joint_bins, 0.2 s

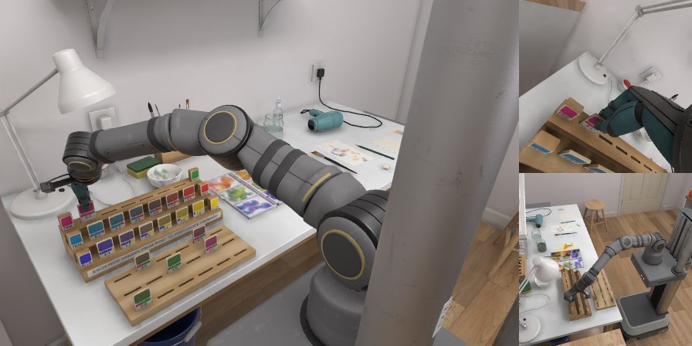R joints 1 72 48 51 -84 49 64, 688 175 124, 3 -1 -100, 99 -16 3, 0, tips 13 31 104, 17 42 105, 4 45 105. Torso joints 563. Base. Camera -129 366 634, 64 -59 -49, -67 -75 2

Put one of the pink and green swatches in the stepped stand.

128 128 128 128 128 128 128 2 128 128 128 128 128 128 128 128 128 128 128 128 128
